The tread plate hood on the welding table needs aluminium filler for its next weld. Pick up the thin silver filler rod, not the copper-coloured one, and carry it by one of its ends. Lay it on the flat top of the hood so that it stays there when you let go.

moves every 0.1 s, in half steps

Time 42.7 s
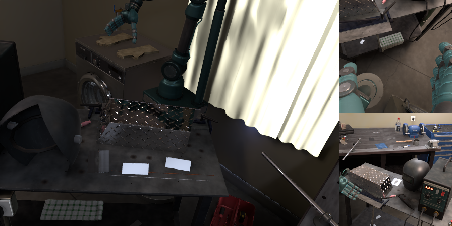C534 R458634611473575439404486526126t500424645i535574647m512574647r488574647l465574647

hold
Ri500503499l500503499
Ri500511495l500511495
Ri500517491l500517491
Ri500521487l500521487
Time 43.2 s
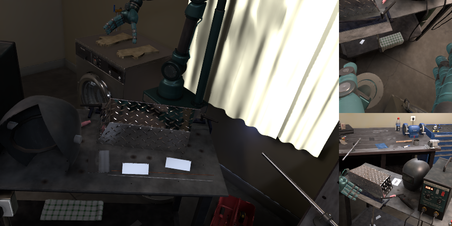C534 R458634611473575439404486526126t500424645i535583643m512574647r488574647l465583643

Ri500516489l500516489
Ri500511492l500511492
Ri500507495l500507495
hold
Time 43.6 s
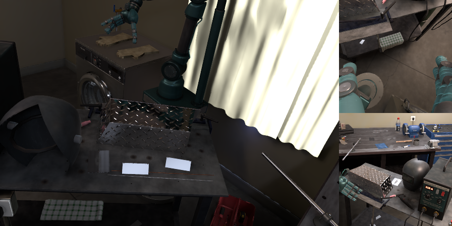C534 R458634611473575439404486526126t500424644i535601630m512574647r488574647l465601630

Ri500502498l500502498
R498500493502498501500t500504500m500496500r500496500
R497500482502496501500t500507500m500493500r500493500
R495500459506492500500t500510500m500490500r500490500
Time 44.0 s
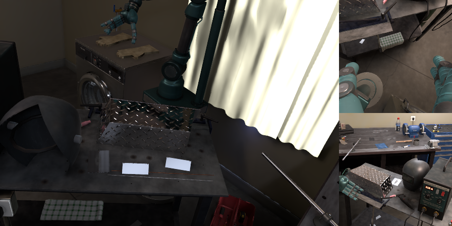C534 R458634609473575440404486525124t500427645i535599633m512569647r488569647l465599633

R494500436510486501500t500510500m500490500r500490500
R497498420512482501500t500509499m500490499r500490499
R499498412512482501500t500508499m500490499r500490499
R504500409512482503500t500507500m500490500r500490500
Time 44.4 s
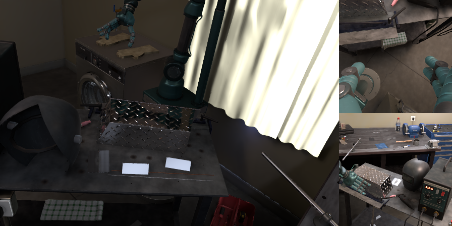C534 R457634592481581444402484511098t500439645i535598633m512555646r488555646l465598633

R511502405512480503500t500507499m500489500r500489500
R519502401513478504500t500507500m500489498r500489498
R524502397513476504500t500508500m500488493r500488493
R531502394512476503500t500509500m500489489r500489489
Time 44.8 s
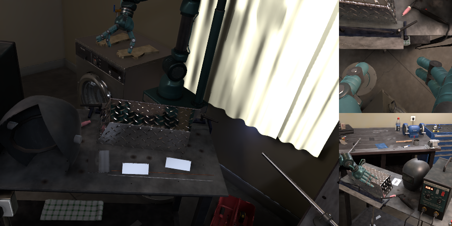C534 R461635571488586450402482493077t500445645i535598633m512540642r488540642l465598633

R537506394512476503500t500510499m500489487r500489487
R543506396511476505500t500510496m500490491r500490491
R549508398511476505500t500511492m500490495r500490495
R553508399511476505500t500510489m500497498r500497498
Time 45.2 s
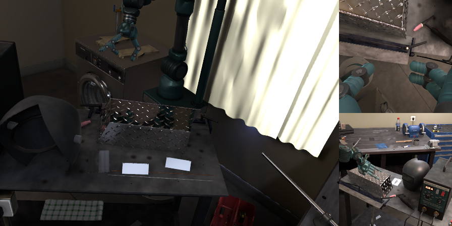C534 R470637550493590456405480475052t500457641i535598633m512527631r488527631l465598633

R558510402509476505500t500510487m500498499r500498499
R559510405509476505500t500509490m500497500r500497500
R563514408509478505500t500509494
R565516407507478504500t500508497
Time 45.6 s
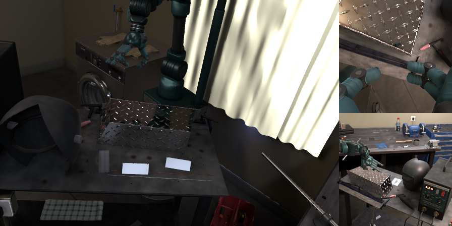C534 R483639530496592462412479458038t500469628i535598633m512525631r488525631l465598633

R568516410507476504500t500499502i500504496m500497499r500497499l500504496
R570516410507476504500t500504501i500506494m500499500r500499500l500506494
R572518411507476506500
R573520415507478506500
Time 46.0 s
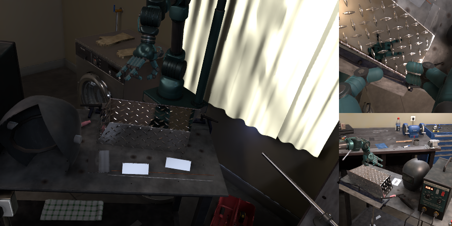C534 R497643511499594467421479442033t500472629i535599632m512523631r488523631l465599632

R575524416505478504500i500504496l500504496
R576524418505478504500
R576526420505476506500
R578528421505476506500
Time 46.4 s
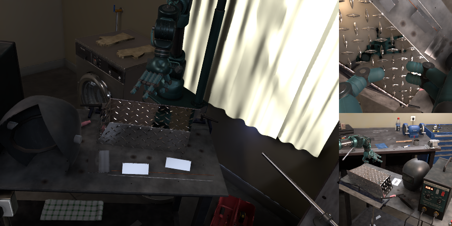C534 R513648494500596471432479429032t500473629i535599633m512524631r488524631l465599633

R577532423505476506500
R577534423505476506500i500504496l500504496
R578536425503476505500
R578538427503476503500
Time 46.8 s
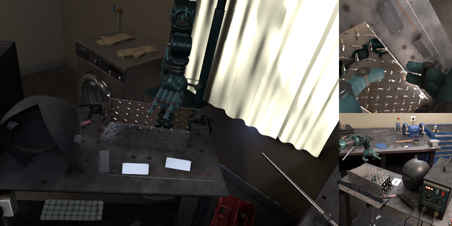C534 R527654480501597474444479419032t500474629i535598633m512524631r488524631l465598633

R577542429503476503500
R577548429503476505500i500504496l500504496
R574550432502474507500
R572554434503474505500
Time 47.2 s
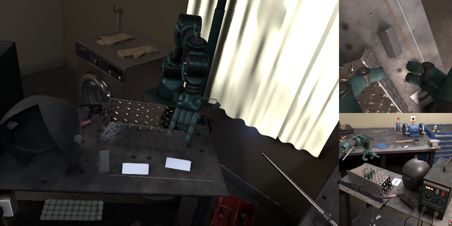C534 R544665464502597478463480409032t500474629i535598633m512524631r488524631l465598633

R569560435503472505500
R567568436503472505500i500504496l500504496
R561574441503472505500
R554578443501470504500i500506494l500506494
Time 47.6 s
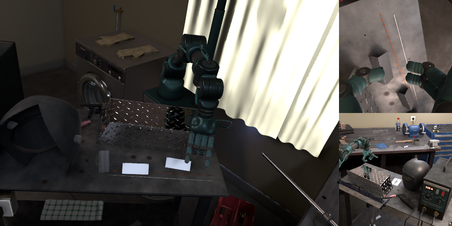C534 R558679451502598481482482403032t500474629i535598633m512524631r488524631l465598633

R542578450501472504500
R533578458501474504500
R522568469501478504500i500504496l500504496
R511556478501482504500
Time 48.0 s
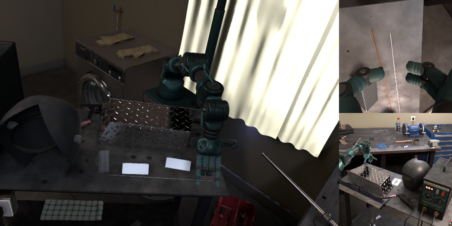C534 R564692444503598482499482402032t500474629i535599632m512524631r488524631l465599632

R505540485501488502500
R503526490500494500500
R501510496500496500500
Ri500504496l500504496
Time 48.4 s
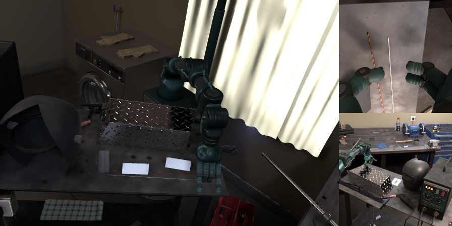C534 R564698442503599483506483402032t500474629i535598633m512524631r488524631l465598633

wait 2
R500502500t500503500m500497500r500497500
R502506501502500501500t500505500m500495500r500495500
R502510501504500501500m500495500r500495500
R504512501506500502500t500504500m500495500r500495500
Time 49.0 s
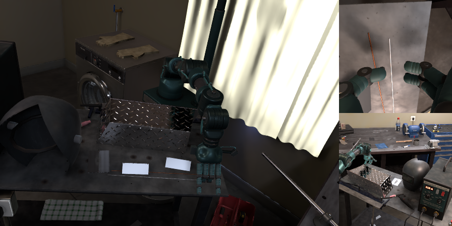C534 R564700442502599485506484401025t500477629i535598633m512520631r488520631l465598633

R504510501506500502500t500504500
R504512501506500502500
R502512501506500500500t500499499
R504512501506500500500t500501498i500503497m500497499r500497499l500503497
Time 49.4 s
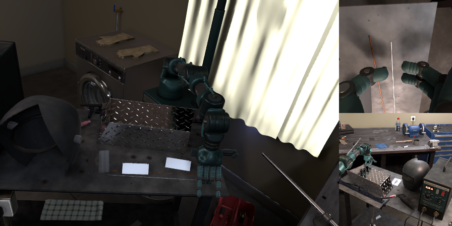C534 R565701442501599488506488401019t500479629i535598633m512517631r488517631l465598633

R501512502508500502500t500500499i500504496m500499500r500499500l500504496
R503512503506500502500
R502514501t500503499i500504497m500499499r500499499l500504497
R500510500502500501500t500502500i500505495m500501500r500501500l500505495
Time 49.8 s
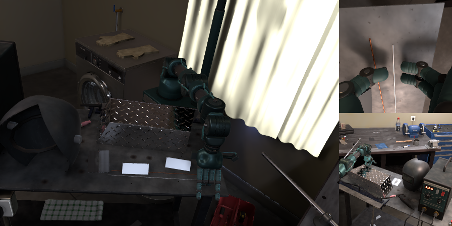C534 R565704442501600492506492400017t500480628i535598633m512515630r488515630l465598633

R500512500t500502500i500504496l500504496
R500514500i500503497l500503497
R500512500
R500500500
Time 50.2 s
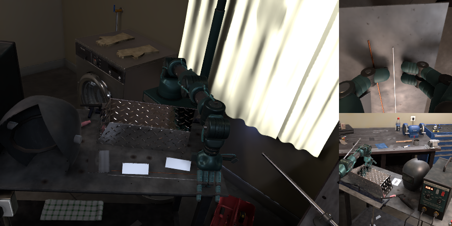C534 R566706442501600493506493400016t500482628i535602629m512516630r488516630l465602629

hold
Rt500500501
hold
hold
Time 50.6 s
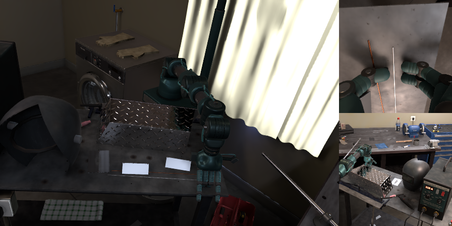C534 R565706442501600493506493400016t500482628i535603629m512516630r488516630l465603629

hold
R500502500
R500504500t500502500m500498500r500498500
Rt500505500m500495500r500495500
R500504500
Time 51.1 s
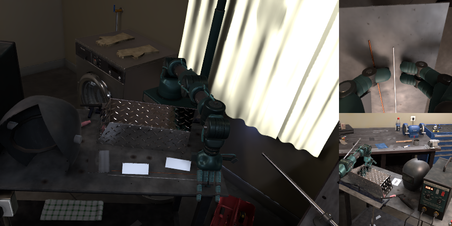C534 R565706442501600493506493400011t500484628i535603629m512513631r488513631l465603629

Rm500495500r500495500
Rt500503501m500495500r500495500
Rt500503501m500495500r500495500
Rt500503501m500495500r500495500
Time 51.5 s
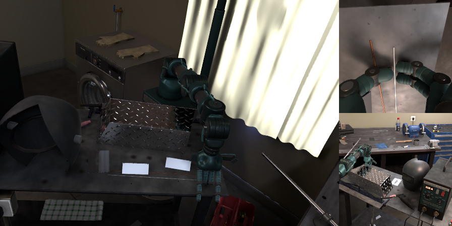C534 R565706443500600493506493400002t500487628i535603629m512508631r488508631l465603629

Rt500504500m500496500r500496500
Rt500504500m500497500r500497500
Rt500504500
R501502498t500502500m500499500r500499500
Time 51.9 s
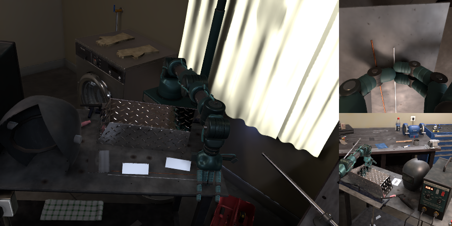C534 R565706443501600493506493400000t500491628i535603629m512505631r488505631l465603629

R501494498498500499500t500501499i500499501m500498499r500498499l500499501
R500484500494500498500t500503497i500495504m500496497r500495497l500495504
R499470502490500499500t500504496i500494505m500494496r500494496l500494505
R499460502486500498500i500494505m500496497l500494505
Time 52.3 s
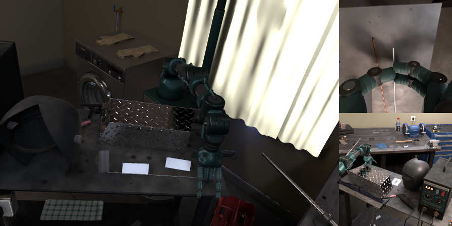C534 R565703442501599489506489401000t500490628i535599632m512504630r488504630l465599632

R502452501482500499500t500506496i500494505m500495497r500495497l500494505
R498442499475500499500t500506497i500494505m500495498l500494505
R501442502475500499500i500493505l500493505
R499450502480500498500i500493504l500493504
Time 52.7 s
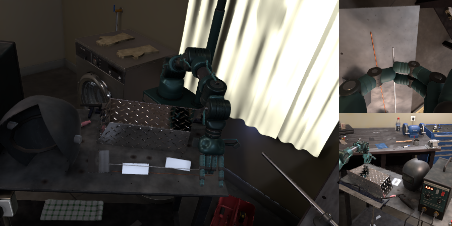C534 R566691442502596473505473404000t500490628i535591638m512504631r488504630l465591638

R500470500i500493504l500493504
Ri500493504l500493504
Ri500493504l500493504
hold
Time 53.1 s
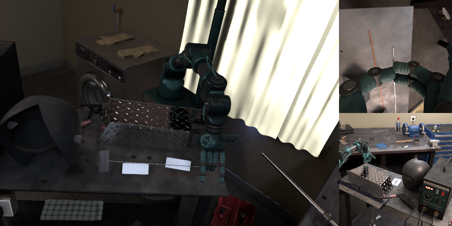C534 R566688442502595470506470405000t500490628i535582643m512504631r488504630l465582643

hold
R499490504t500506496i500497501l500497501
R498478508
R495456517498500499500
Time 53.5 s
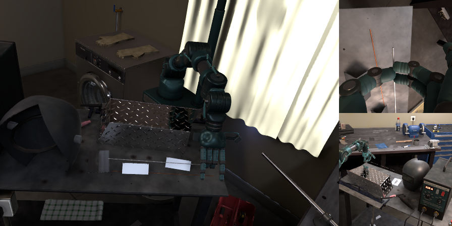C534 R565686443502595470506470405000t500490628i535579645m512504631r488504630l465579645

R490442528498502501500
R485428545494502500500
R480430561492502500500
R474436574490502499500
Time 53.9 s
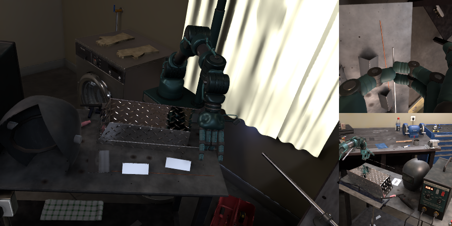C534 R562671454502594465504465406000t500490628i535579645m512504631r488504630l465579645

R472448581490502499500
R470460587490504499500
R468470593494504500500
R468484595500504500500
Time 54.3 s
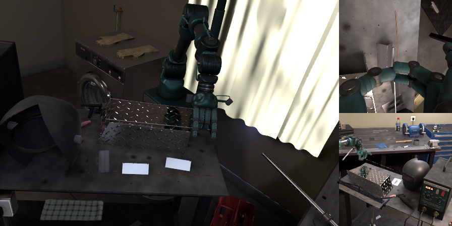C534 R556664472501591459502459409000t500490628i535579645m512504631r488504630l465579645

R468494595508502500500
R469504591516502501500
R471514583522502502500
R475522572525502501500
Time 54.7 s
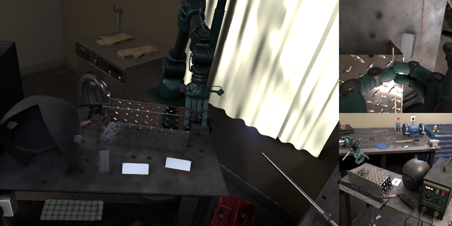C534 R550665490500595469501469405000t500490628i535579645m512504631r488504630l465579645

R481526559523502500500
R485530545518502501500
R488530534514502502500
R491526522510502501500
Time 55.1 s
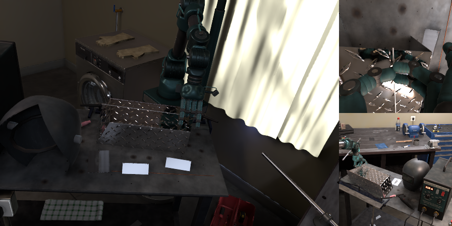C534 R547671500500598481499481402000t500490628i535579645m512504631r488504630l465579645

R494518513
hold
hold
hold
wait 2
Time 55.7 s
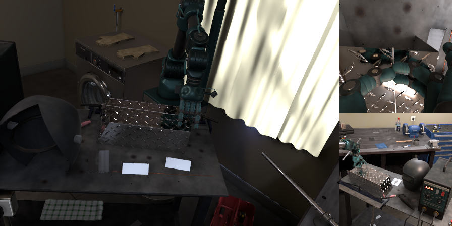C534 R546673501500598482499482402000t500490628i535579645m512504631r488504630l465579645

R500506500
R502510499
R502512499
R500512500
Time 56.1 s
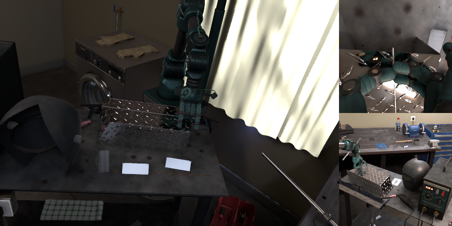C534 R546675500500598482499482402000t500490628i535579645m512504631r488504630l465579645

R500512500
R500512500
R500512500
R500500500t500504497i500501500m500498499r500497498l500501500
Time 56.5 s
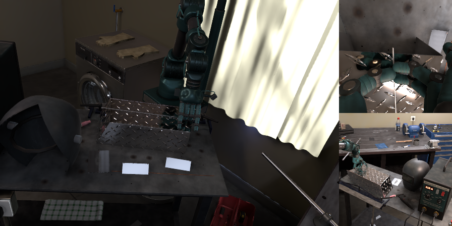C534 R546676500500598482499482402000t500491628i535579645m512504630r488504630l465579645

Rt500503498i500505497m500499500r500497499l500505497
Ri500508496l500508496
Ri500508496l500508496
Ri500507496l500507496
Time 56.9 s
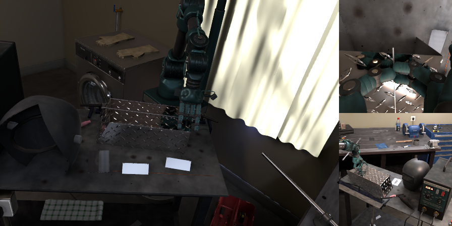C534 R546676500500598482499482402000t500490628i535587641m512504631r488504631l465587641

hold
R500500500
R500498500
Rt500502499r500499499
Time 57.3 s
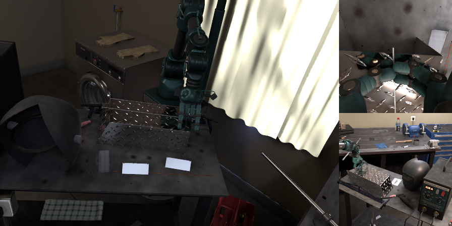C534 R546676500500598482499482402000t500490628i535589639m512504631r488504631l465589639

R500498500t500500499i500499501m500499500r500499500l500499501
Rt500499500m500501500r500501500
hold
Rt500499500m500502500r500502500
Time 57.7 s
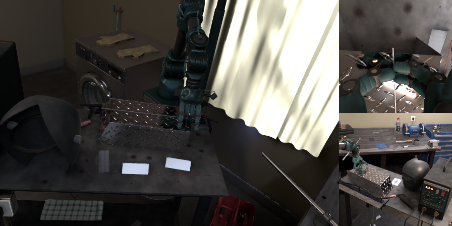C534 R546675500500598482499482402000t500490628i535589640m512505631r488504631l465589640

Rt500498500i500502499m500503500r500503500l500502499
Rt500494500i500508495m500507500r500508500l500508495
Rt500493500i500510493m500509500r500509500l500510493
Ri500509493l500509493
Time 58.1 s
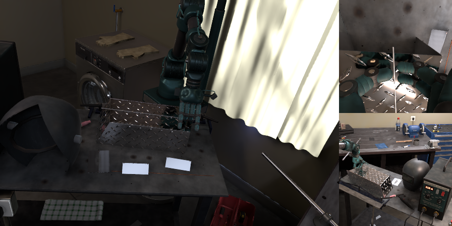C534 R546675500500598482499482402006t500486628i535596635m512510630r488511630l465596635

Rt500497500
Ri500504496l500504496
hold
R500494500t500498500i500503497m500502500r500502500l500503497
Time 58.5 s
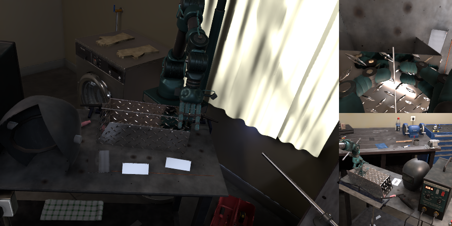C534 R546675500500598482499482402013t500483628i535599633m512514631r488514631l465599633

R500484500i500502498l500502498
R499468502498500499500t500497501m500503500r500503500
R499450504492500498500t500494501m500506500r500506500
R499432510486500498500t500497501m500503500r500503500
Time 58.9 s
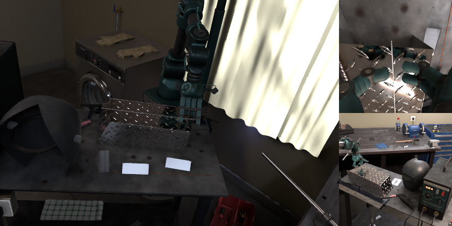C534 R546669501500598480499480402018t500481628i535598633m512518631r488518631l465598633

R499422518480500498500t500494500i500503498m500505500r500505500l500503498
R499422525478500498500t500492501m500506500r500506500
R498430529480500498500t500490501i500504496m500509500r500509500l500504496
R496446526484500499500t500489500i500503497m500510500r500510500l500503497
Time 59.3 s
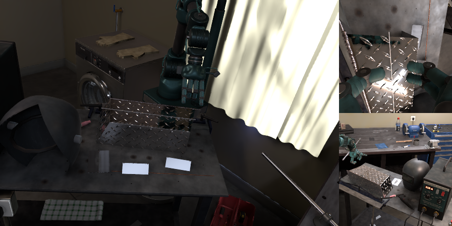C534 R546652506501593465499465406035t500473629i535601631m512526631r488526631l465601631

R498462520485500500500
R499478512490500499500
R500492506
hold
